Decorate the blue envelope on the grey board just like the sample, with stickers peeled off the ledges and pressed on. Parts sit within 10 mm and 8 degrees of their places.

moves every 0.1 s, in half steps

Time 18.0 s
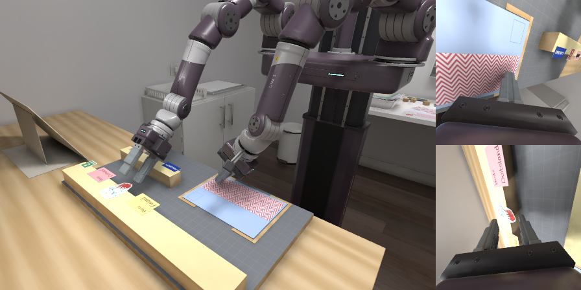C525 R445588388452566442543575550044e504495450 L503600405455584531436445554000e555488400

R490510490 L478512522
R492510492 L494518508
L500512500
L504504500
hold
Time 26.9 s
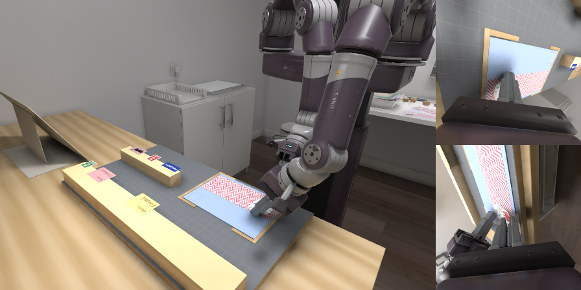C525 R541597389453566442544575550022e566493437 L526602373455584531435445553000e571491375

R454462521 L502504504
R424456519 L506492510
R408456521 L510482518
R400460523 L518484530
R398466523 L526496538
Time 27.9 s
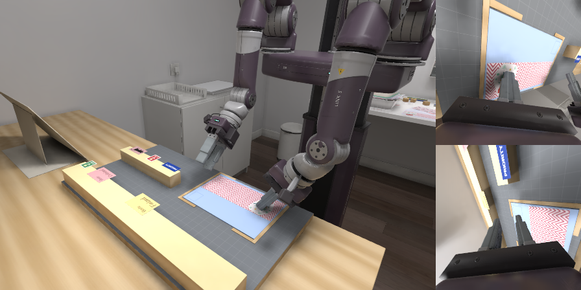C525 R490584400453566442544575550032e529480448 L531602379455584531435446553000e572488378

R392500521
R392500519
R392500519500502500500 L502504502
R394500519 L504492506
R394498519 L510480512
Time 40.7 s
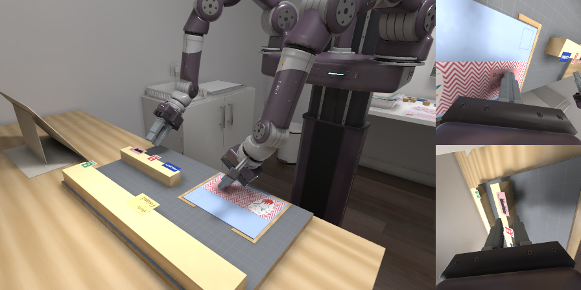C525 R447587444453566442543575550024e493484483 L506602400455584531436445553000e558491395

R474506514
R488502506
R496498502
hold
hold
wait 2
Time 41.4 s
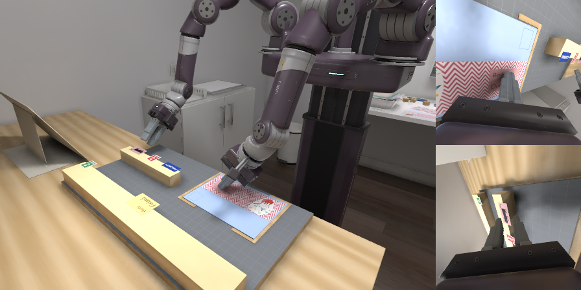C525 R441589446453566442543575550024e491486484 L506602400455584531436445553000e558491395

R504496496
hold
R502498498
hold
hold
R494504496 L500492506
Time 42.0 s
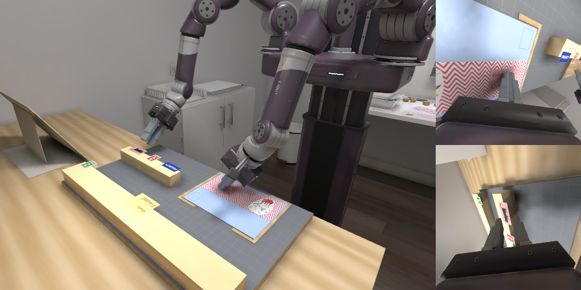C525 R441588446453566442543575550024e491486484 L506602400455584531436445553000e558491395

R486512490502502502500 L496482514
R484514488 L490484530
R488512490502500500500 L490496540
R490508490 L496510530
R494508492 L498516512
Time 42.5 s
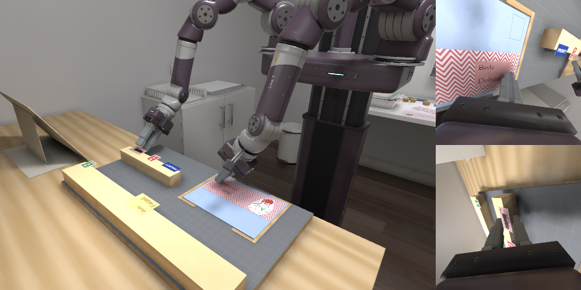C525 R437592443452567443543575551024e490490482 L504601407455584531435446554000e556490400

R498504494 L502514502
hold
hold
R502500500500500500476
hold
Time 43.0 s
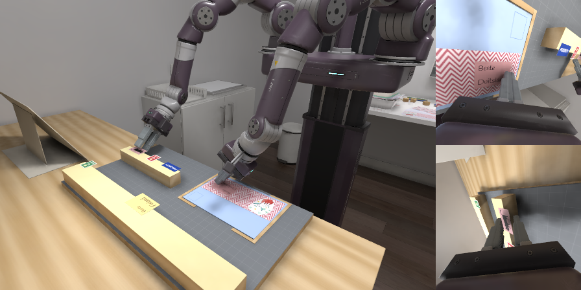C525 R437593442452567443543575551022e490491482 L504602407455584531436445553000e556491400

hold
hold
R500492498
R500488498496500496500
R500484498492500492500
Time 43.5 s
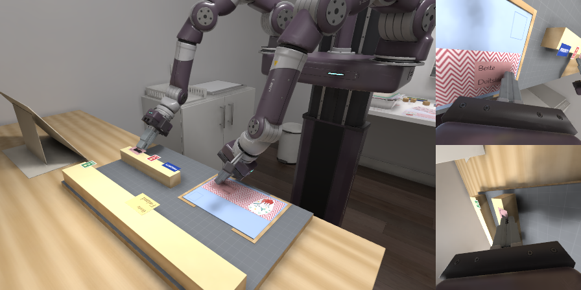C525 R436592442452565441543576549002e490491482 L504602407455584531436445553000e556491400

R502488500
hold
hold
R502484498504500500500 L504492496
R506466494506500502500 L508482490
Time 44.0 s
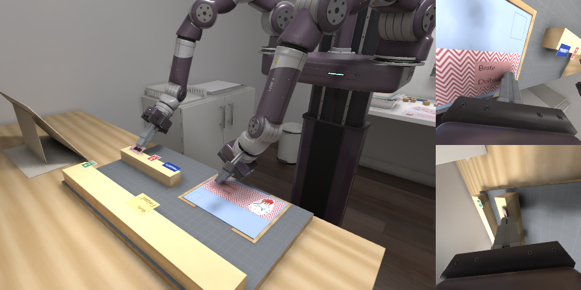C525 R436589442453566441544575549000e489489482 L504601406455584531435445553000e556491400

R522454476504500504500 L518480468
R548462459504500504500 L529488450
R565474443 L529498448
R577490433 L522508460
R581500431 L512514480
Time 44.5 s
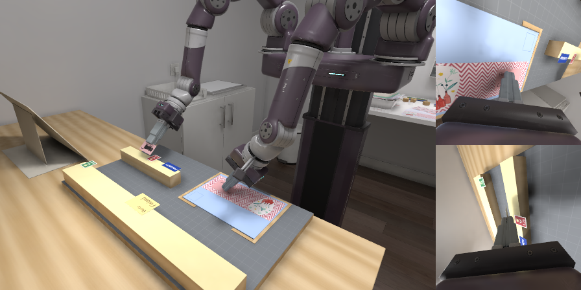C525 R451583429452566443543575551000e498480473 L509601396455584531436445553000e560489393

R579502433500500500500 L506518494
R579502435 L502512500
R581500433 L502502500
R581500429 L502490498
R581502429 L504476490
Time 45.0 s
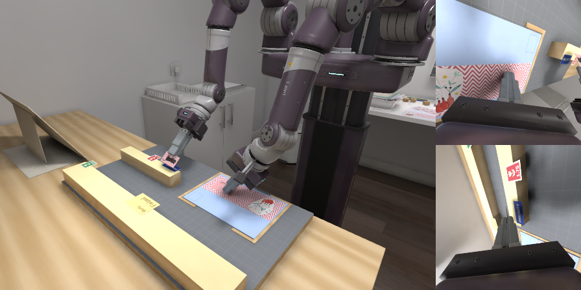C525 R472584411452566443543575550000e511479457 L510601395455584531435446553000e560490392

R581502431502498500500 L510462468
R581502433 L517460446
R581508433 L523472424
R579518435 L527488408
R573528437 L525494404
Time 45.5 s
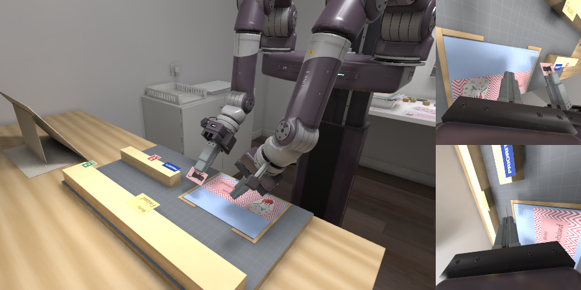C525 R493587393452567443543574551000e527481443 L514594377455584531436445553000e565485382

R567532441 L523494410
R559528453 L519494424
R548522463 L517496440
R534516474 L512496458
R524512484 L508496472
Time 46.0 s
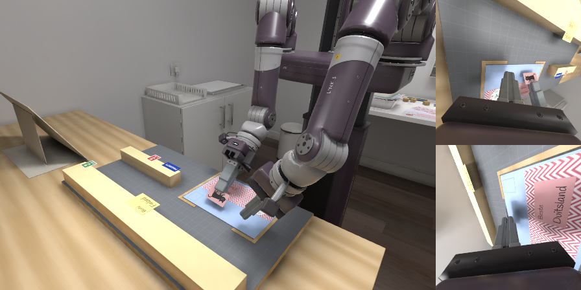C525 R505593382452567443543574551000e538489435 L519593360455584531436445553000e571489372

R512504494500500500500 L504498488
L502498498
hold
hold
hold
L500498502
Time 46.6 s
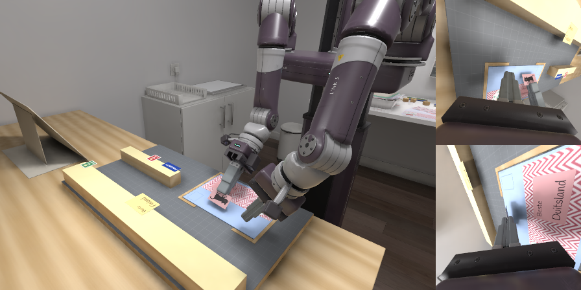C525 R506594381452567443543574551000e539490434 L519593358455584531435446553000e572489372

R500498504 L498498502
R498500504 L496498504
R498500504
hold
hold
hold
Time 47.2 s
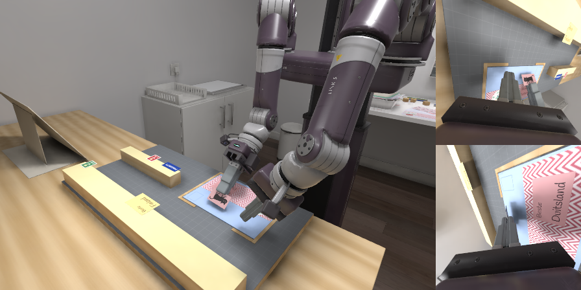C525 R506594381452567443543574551000e539490434 L519593359455584531435446554000e572489372

R506508498498496500500 L486498514
R510516494498494498500 L468500526
R508520498 L450504541
R506516504 L439508551
L443512555
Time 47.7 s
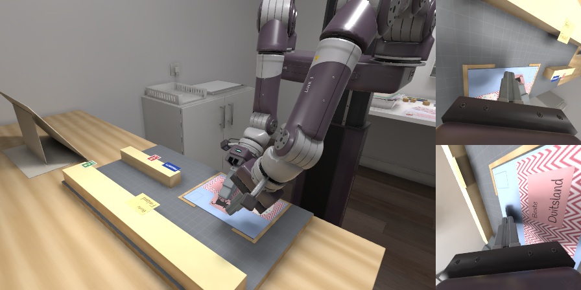C525 R507597381454567441542575551000e539494434 L509595366455584531435446554000e566491377

L457518550
R502504504 L470518538
L486518528
L496518518
R502502502502500498510 L504520512
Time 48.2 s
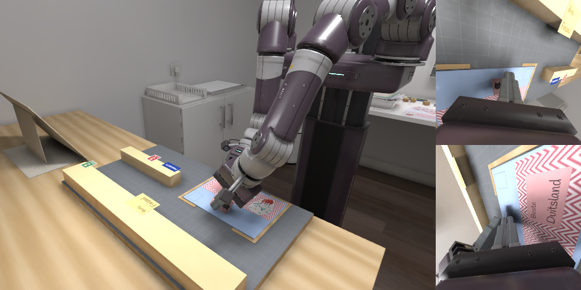C525 R507598381454566441542575551000e539494434 L502600375455584531435446554000e561497383

R502502502502500498508 L504516506
R502502502 L502512504
L502510504
L502510502
hold
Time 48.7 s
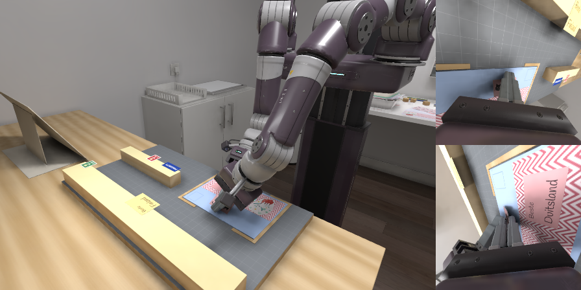C525 R508598381454567442543574551006e539494434 L502602376455584531436445553000e561498383

hold
hold
hold
R506498510
R514496518
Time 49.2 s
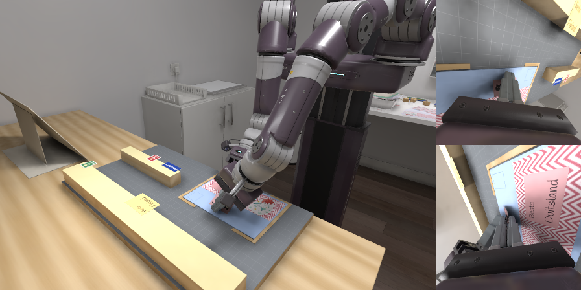C525 R508598381454567441543574551006e539494434 L502602376455583532436445553000e561498383

R518488528
R512476528500500502518
R486466536
R459460548500502500500
R437458559
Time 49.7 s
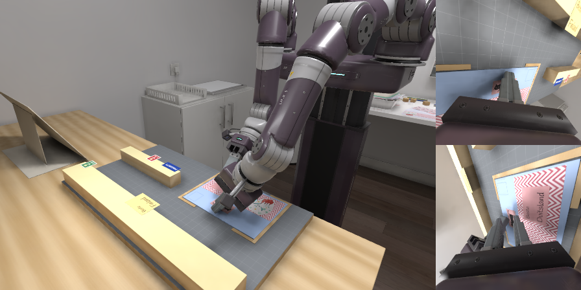C525 R507592390454567442543574551024e537486437 L502602376455583531436445553000e561499383

R429460563
R423470567500502500500e441470555
R421480569500504500500e439482559 L500502504
R423494569 L498490510
R427504565 L496480518
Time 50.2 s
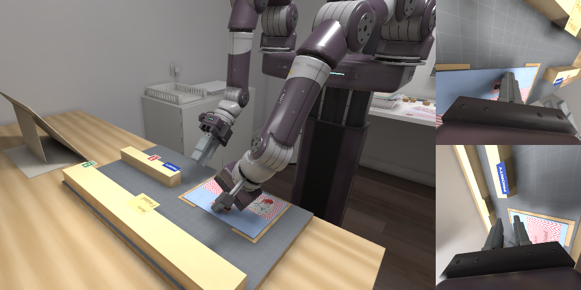C525 R487585407453567442544574551024e521479451 L502602376455584531435445553000e561498384

R439508559 L494484532
R451504547 L494496544
R466504534 L496510534
R478502522500500500500 L500518516
R490500510 L502514502
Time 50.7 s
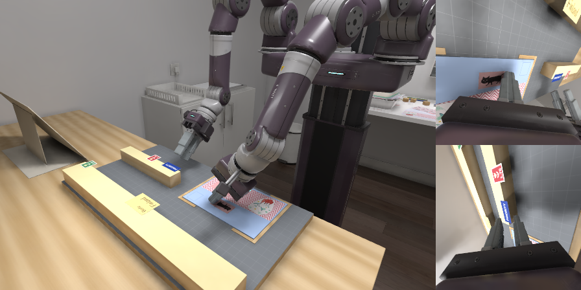C525 R475587418453567442544574551024e511481460 L500602384455584531435446554000e559496388

hold
R500498500
R500498500
R500500500 L504502498
R494508494 L510490492
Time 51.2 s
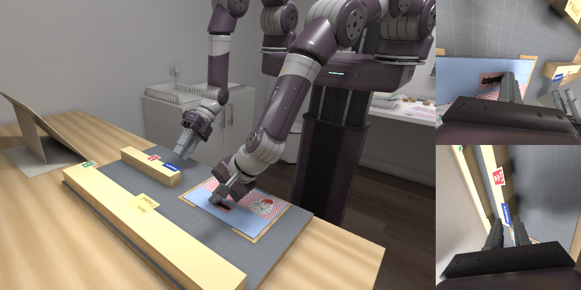C525 R473588419453567442544574551024e511482460 L500602384455584531436445553000e559497387

R486516486500502502500 L520480484
R486518484 L534482472
R490516486 L544496468
R492512488 L534512476
R494510490 L516520490
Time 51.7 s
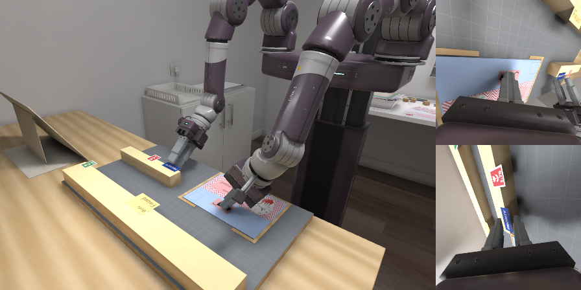C525 R470592414452566443543575550024e509487458 L508602377455584531436445553000e563494383

R496506496 L504514500
L502506502
hold
R502498500500500500476
hold
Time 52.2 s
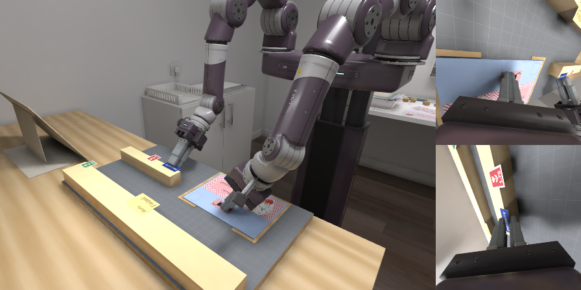C525 R469593415452567443544574551003e509488458 L508602377455584531436445553000e563496382

hold
hold
R498494496
R498490496496500496500
R498486496492500494500
R498484496492500494500
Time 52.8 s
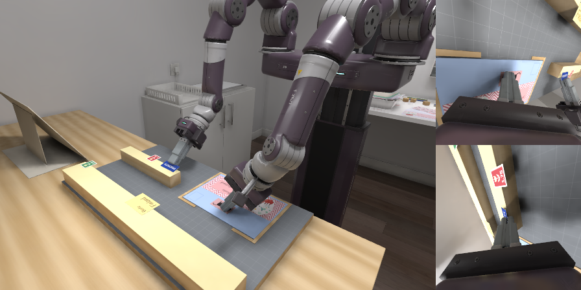C525 R469592414453566441545575548002e509487458 L508602377455584531436445553000e563496382

hold
hold
hold
R502486502504500500500 L504488498
R506468496506500504500 L508472490
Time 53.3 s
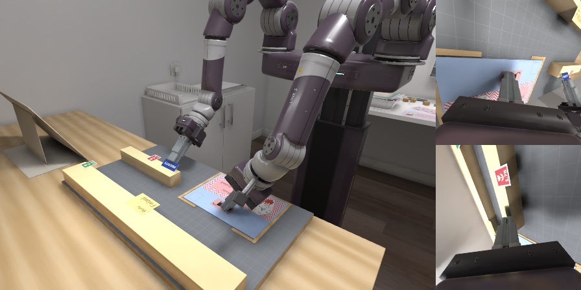C525 R469589414453566441545575548000e509485459 L508601377455584531435445553000e563495382

R526466476506502504500 L522460468
R547472453504500504500 L541462446
R565486437 L555474423
R571498429502500502500 L563486411
R573508425 L563492411
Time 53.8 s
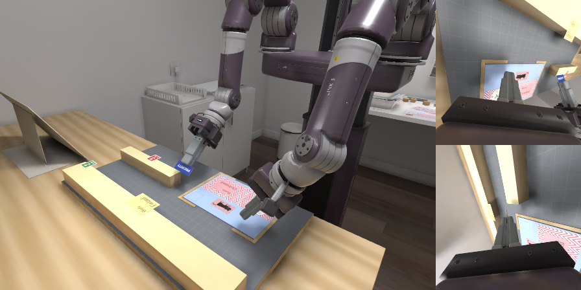C525 R483585399451566443543575550000e520481449 L520594359455584531436445553000e571489373

R575512427 L559494415
R573514429 L553494427
R573516431 L543494442
R573518431 L532496458
R571520431 L520496472
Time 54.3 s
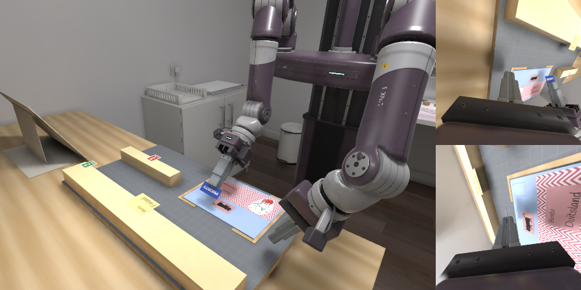C525 R502590380451566443543575550000e536486436 L532593343455584531436445553000e581493364

R569520433 L510498486
R563518437
R555516447 L500498504
R546512457
R532508472
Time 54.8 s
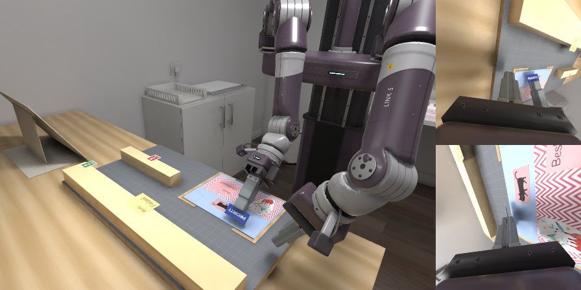C525 R517594365451566443543575550000e548494428 L533593341455584531435446554000e582493363

R522504480
hold
R504498500
hold
R500498502
L498498504
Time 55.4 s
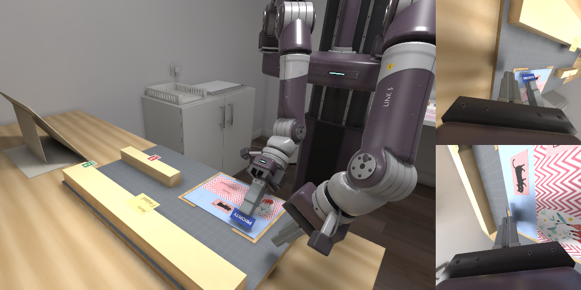C525 R519595363452566443543575550000e550495427 L532593341455584531435446554000e582493363

R502504502500494500500 L484500514
R504512502498490500500 L468502526
R504516504498492498500 L448506543498502500500
R502516506 L437508553
R502510506500498500500 L441512557
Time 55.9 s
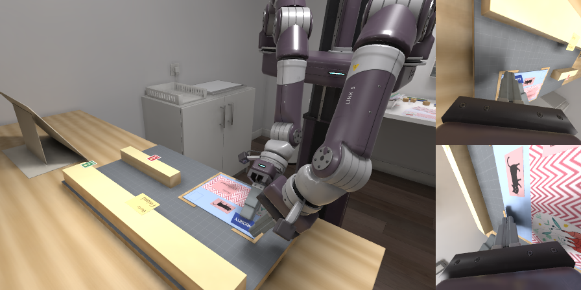C525 R520598363455566440541575552000e549498427 L521595350456584531436446555000e576494368

L453518551
L470520540
L484518530
L496518520
R500500502500500500510 L502518514
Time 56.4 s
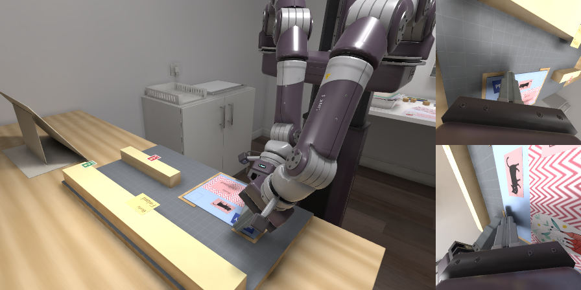C525 R520599363455566440540575552003e549499428 L515601359455584531436446554000e570498373

R500500502500500500508 L502516508
L502512504
hold
hold
hold
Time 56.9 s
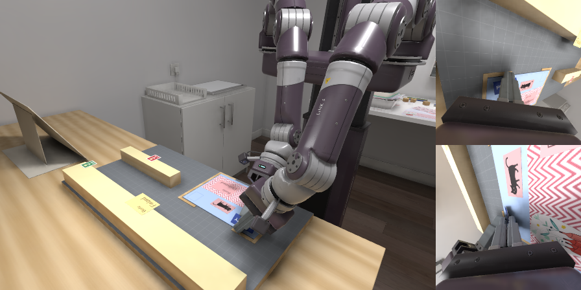C525 R520599363455566440541575552006e549499427 L515602359455584531436445554000e570500373

hold
hold
R508496510
R514494520500500500518
R512482532
R500470538
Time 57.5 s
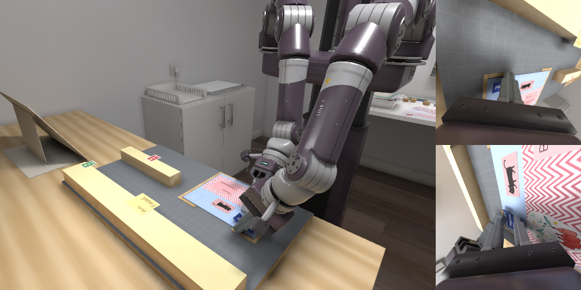C525 R522597367455566440541575552024e550496428 L515602359455584531436445554000e570500373

R471462550500502500500
R445460565500504500500
R429460573500506500500
R425462577500506500500
R423468579500506500500e445466551
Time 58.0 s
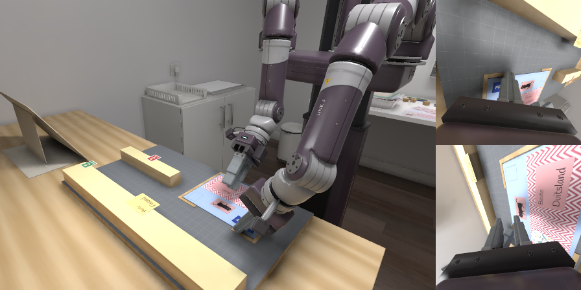C525 R509587383454566441542575551024e540484435 L515602359455584531436445554000e570500373

R423478579 L500504506
R421490581 L500492510
R421496583500502500500 L496482518
R421498583 L490486532
R423500583 L486496540
